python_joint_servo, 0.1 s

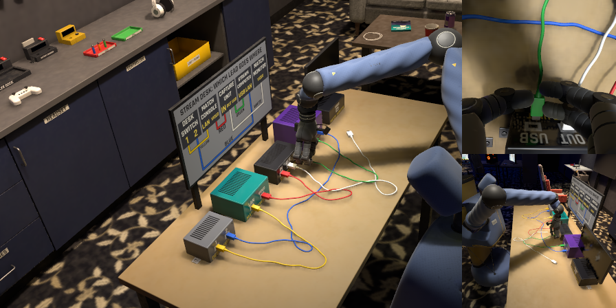R joints 137 28 -128 101 -64 41 47, 755 -139 834, -3 10 -99, -40 91 11, 8, tips 0 -18 159, 15 9 160, -15 16 159. Torso joints 302. Base. Camera -437 959 2022, 69 -44 -57, -61 -78 -13
arm.servo_j([2.392, 0.482, -2.227, 1.766, -1.119, 0.719, 0.812])
arm.gripper.move(0.008)
arm.move_thumb(0.000, -0.018, 0.159)
arm.move_index(0.015, 0.009, 0.160)
arm.move_middle(-0.015, 0.016, 0.159)
torso.move(0.302)
base.move(0.000, 0.000, 0.000)

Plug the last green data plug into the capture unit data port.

arm.servo_j([2.383, 0.464, -2.227, 1.742, -1.135, 0.734, 0.835])
arm.gripper.move(0.000)
arm.move_thumb(0.000, -0.002, 0.149)
arm.move_index(0.015, -0.004, 0.153)
arm.move_middle(-0.015, 0.003, 0.153)
